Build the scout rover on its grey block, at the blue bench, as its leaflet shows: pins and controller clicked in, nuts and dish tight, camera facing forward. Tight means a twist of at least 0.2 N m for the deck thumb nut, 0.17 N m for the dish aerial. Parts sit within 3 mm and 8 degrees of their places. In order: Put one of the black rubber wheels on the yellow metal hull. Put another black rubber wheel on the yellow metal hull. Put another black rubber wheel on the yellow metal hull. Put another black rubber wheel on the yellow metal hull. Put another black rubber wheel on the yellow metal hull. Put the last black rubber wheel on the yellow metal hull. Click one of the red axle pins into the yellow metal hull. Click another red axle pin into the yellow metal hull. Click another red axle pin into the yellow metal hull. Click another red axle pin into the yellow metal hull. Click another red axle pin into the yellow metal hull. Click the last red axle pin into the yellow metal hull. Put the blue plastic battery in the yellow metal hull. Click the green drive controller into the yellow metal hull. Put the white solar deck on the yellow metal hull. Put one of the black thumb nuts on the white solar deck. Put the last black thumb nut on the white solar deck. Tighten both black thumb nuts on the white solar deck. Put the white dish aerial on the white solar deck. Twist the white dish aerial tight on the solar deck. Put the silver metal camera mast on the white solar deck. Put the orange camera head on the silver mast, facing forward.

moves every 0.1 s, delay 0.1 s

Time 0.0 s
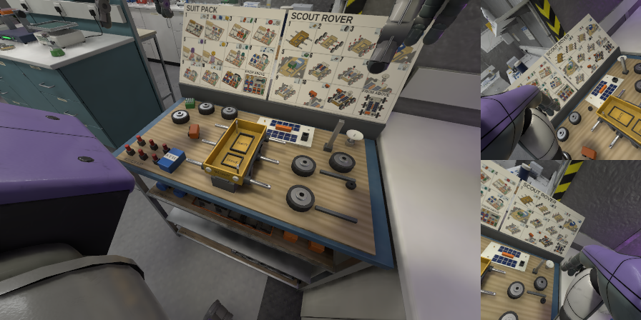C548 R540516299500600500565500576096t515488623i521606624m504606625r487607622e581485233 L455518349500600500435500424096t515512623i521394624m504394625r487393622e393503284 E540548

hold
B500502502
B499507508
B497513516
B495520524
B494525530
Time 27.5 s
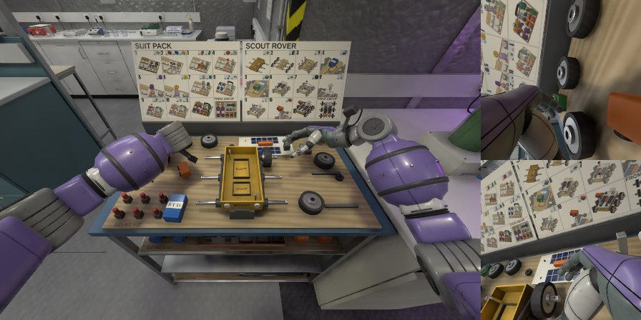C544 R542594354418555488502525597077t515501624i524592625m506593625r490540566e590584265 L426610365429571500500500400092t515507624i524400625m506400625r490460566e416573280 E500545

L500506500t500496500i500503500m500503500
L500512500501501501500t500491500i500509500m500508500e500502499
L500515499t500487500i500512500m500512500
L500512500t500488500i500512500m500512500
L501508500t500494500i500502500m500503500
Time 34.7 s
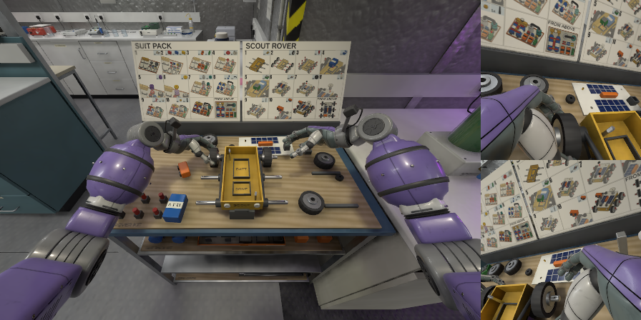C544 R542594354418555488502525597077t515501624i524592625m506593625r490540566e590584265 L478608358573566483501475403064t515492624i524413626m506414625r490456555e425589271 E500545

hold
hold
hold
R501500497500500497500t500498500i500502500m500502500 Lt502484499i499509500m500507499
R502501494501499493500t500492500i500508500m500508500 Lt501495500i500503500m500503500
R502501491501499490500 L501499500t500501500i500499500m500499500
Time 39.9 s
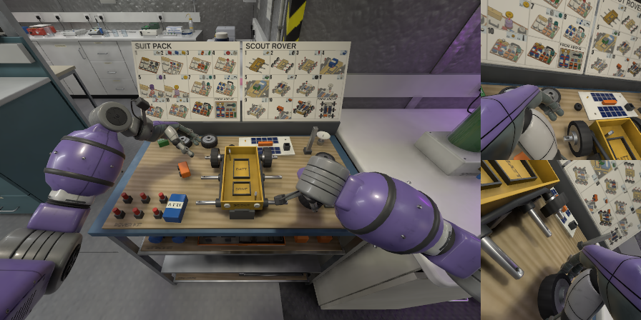C544 R552610319535593493505506600064t515508625i524587626m506587626r490542557e598579262 L464594355573566483501475403076t515499624i524408626m507408625r490459566e416584270 E500545

R498496508494507517500t501530495
R498496508493507517500t501528495i499486499m500486497e503497500
R498496509493507517500t501525497i499488500m500487498r500501499
R498496509494507516500t501521497i499490499m500490498
R498498508494507516500t500516499i499492500m500492499
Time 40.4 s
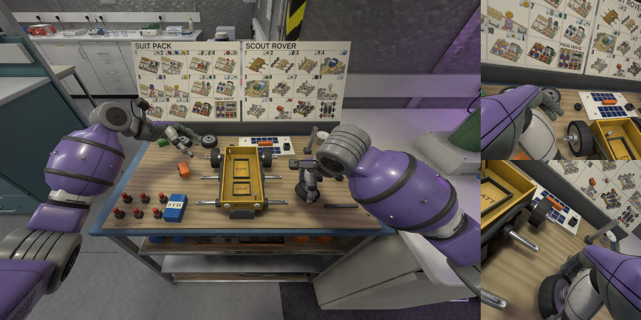C544 R550608323507598480513519597062t515509624i524586625m506587625r490543556e599578262 L464594355573566483501475403076t515499624i524408626m507408625r490459566e416584270 E500545

R498498508493507517500t500513499i499494500m500494499
R498498508493507517500t500511499i499495500m500495499
R498497508493507517500t500510499
R498498508494507517500t500513499i499493500m500492499
R498498508494507517500t501517499i499491500m500491499
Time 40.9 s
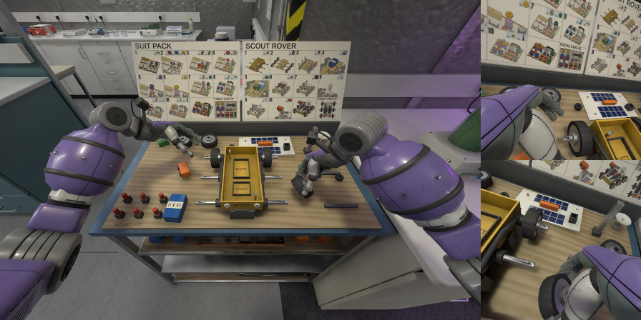C544 R547606327471590468517538591063t514508624i524586625m506587625r490543556e598580262 L464594355573566483501475403076t515499624i524408626m507408625r490459566e416584270 E500545

R498499508493507517500t501518499m500490499
R498499508493507516500
R498499508494507516500
R498499507494507516500
R497499507493507517500t502519499i499491500
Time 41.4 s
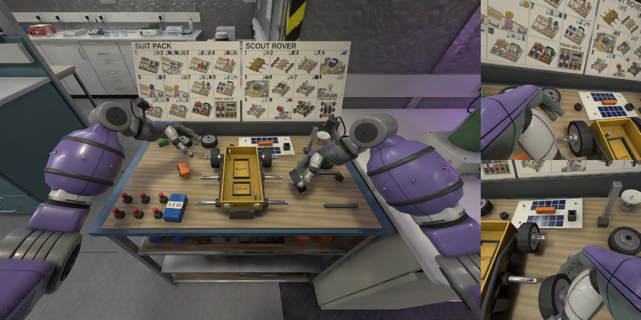C544 R545605331441572464514553583063t514509624i524586626m506587625r490543556e596582261 L464594355573566483501475403076t515499624i524408626m507408625r490459566e416584270 E500545

R497500507493507517500t502519498
R497501507493507516500i499490499
R497503506493507516500t501522497i499489499m500488498
R496504506494506515500
R496506505495505513500t501520498m500489499
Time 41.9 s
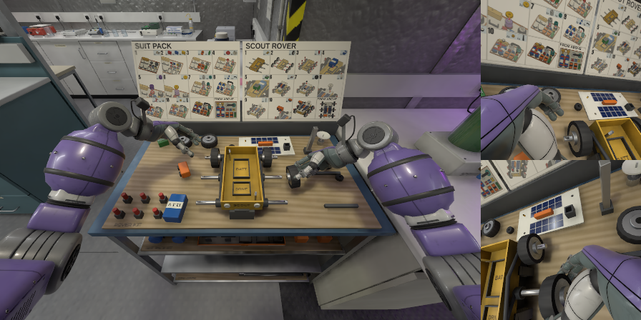C544 R542605334418545465505567574062t515509624i524586625m506587625r490543556e592586261 L464594355573566483501475403076t515499624i524408626m507408625r490459566e416584270 E500545

R496509504497504508500t501517499i499491500m500491499
R497511502498503505500t501515499i499492500m501492499
R498508500t501514499i499493500
hold
Rt501516499i499491500m500491499
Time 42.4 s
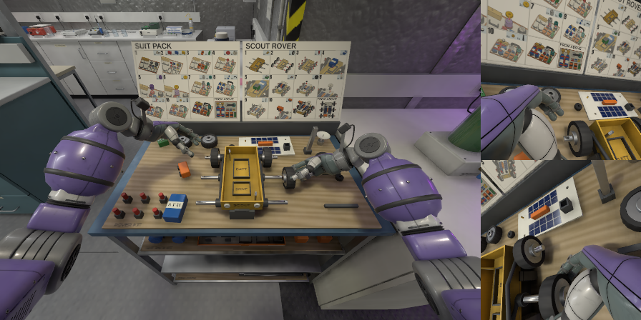C544 R540609336412534468501570571063t514509624i524586625m506587625r490543556e589589260 L464594355573566483501475403076t515499624i524408626m507408625r490459566e416584270 E500545

Rt501517499
Rm500490499
R499499500500501501500t502518499
R498499500500503502500t502519498i499490500
R496499500t502520498m500489499
R495500500t502521497i499489499m500489498
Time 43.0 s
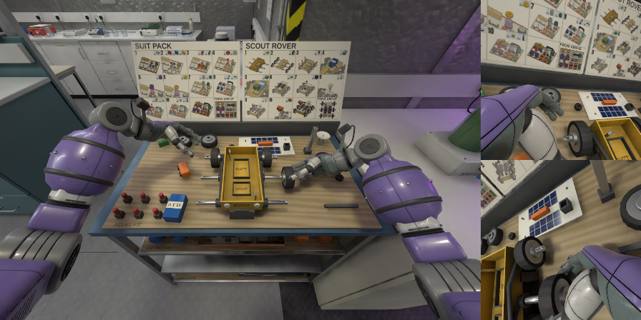C544 R540608336410533470502570571063t515509625i524586626m506587625r490543556e589590259 L464594355573566483501475403076t515499624i524408626m507408625r490459566e416584270 E500545

R494500500
R493500500
R493500500t502519499i499491500m500491499
R494500500t501515499i499493500m500493499
R494500500t501512499i499495500m500494499
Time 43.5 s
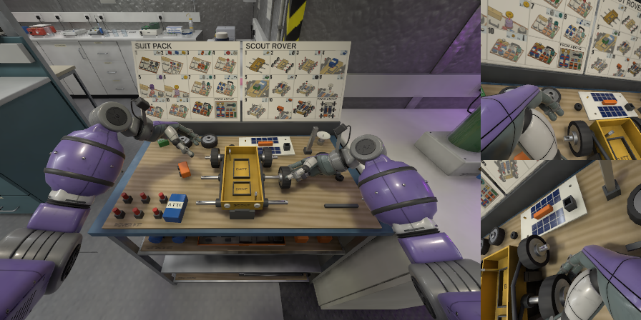C544 R537608336410533470502570571062t515508624i524585625m506587625r490543556e588591259 L464594355573566483501475403076t515499624i524408626m507408625r490459566e416584270 E500545

R494500500t501510500i499495500m500495500
R494500500
R494500500t501512500m500494500
R494500500t501516499i499493500m500492499
R494500500t502521498i499490500m500489498
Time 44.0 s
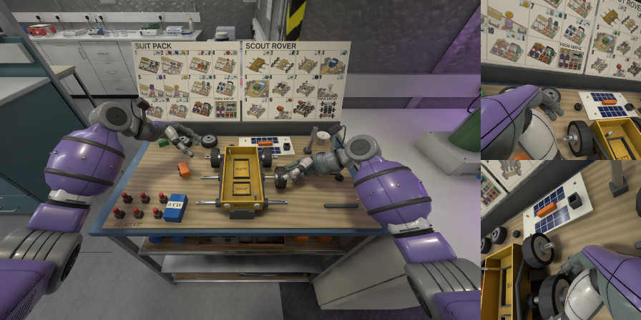C544 R534608336410533470502570571063t515508624i524586625m506587626r490543556e587591259 L464594355573566483501475403076t515499624i524408626m507408625r490459566e416584270 E500545

R494500500t502522498i499489500
R494500499
R494500499t501521498i499491500
R494501500
R494501500
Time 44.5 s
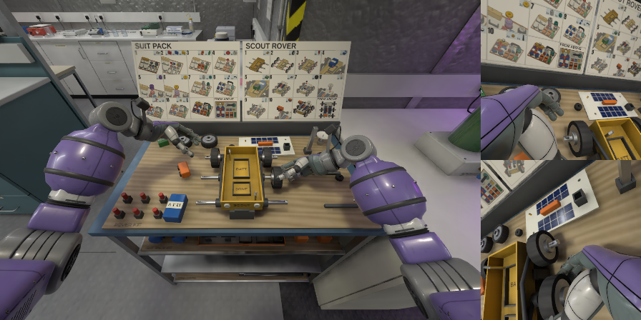C544 R531608336410533470502570571063t515509624i524586626m506587625r490543556e586592259 L464594355573566483501475403076t515499624i524408626m507408625r490459566e416584270 E500545

R494500500
R493500500
R493500500
R494500499
R494500499
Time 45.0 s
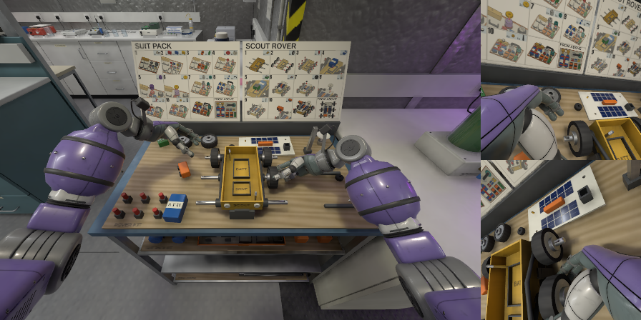C544 R527608336410533470502570571063t515509624i524586626m506587625r490543556e584592260 L464594355573566483501475403076t515499624i524408626m507408625r490459566e416584270 E500545

R494500500
R494500500
R496500500
hold
hold
R499500500
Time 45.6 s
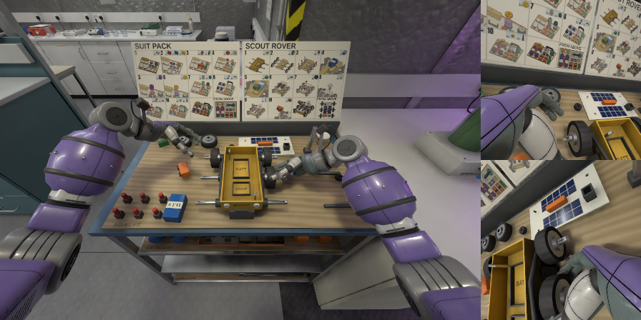C544 R526608336410532470502570571063t514509624i524586626m506587625r490543556e583593260 L463594355573567483501475403076t515499624i524408626m507408625r490459566e416584270 E500545

hold
R499500500
hold
R500500500
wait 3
R499500500t502520498m501490499 Li500499500m500499500
R498500500t501509500i500496500m500495500 L499500502502502502500t500506500i500494500m500494500
R497501499t500499500i500501500m499500500 L498501504504504504500t500508500i500492500m500492500
R498500499m500501500 L497501505506505507500
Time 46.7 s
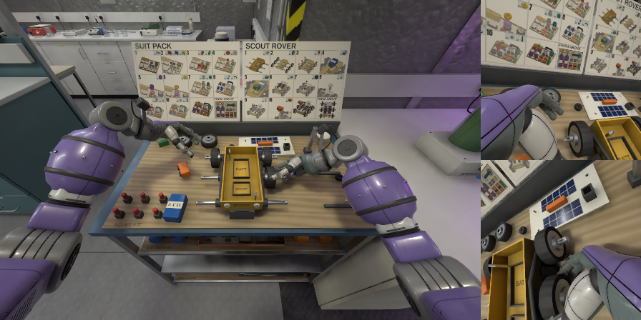C544 R526608336410533470502570571063t514508624i524586626m506587626r490543556e583593260 L463594355571568483499477403083t515502624i524404626m507405625r490459566e416584271 E500545

R499500500t500499500i500502500m500502500 L497501507508507508500
R502499501t500498500i500502500m500502500 L496501508510508510500
R505498502t500497500i500503500m500503500 L495502509511509511500
R511496504t501494500i500504500m500504500r500498504 L495501509511509512500
R516494505t501496500m501503500r500499505 L495501510511509512500
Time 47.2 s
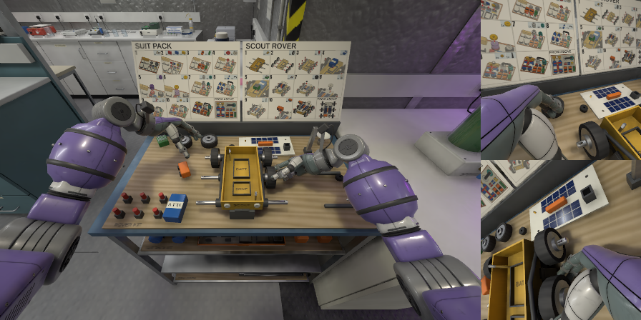C544 R527608337410533470502570571070t514505624i524589626m505590626r490543556e583592261 L461595360556582487488492401092t515507624i524400626m507400625r490459566e416581273 E500545

R520491504m501501500r500499505 L496502509511509512500
R522489502r500499505 L496502509511510512500
R522485496r500499505 L495502509511510512500
R521483491r500499504 L495503509511510512500
R516484490 L496502509512509512500
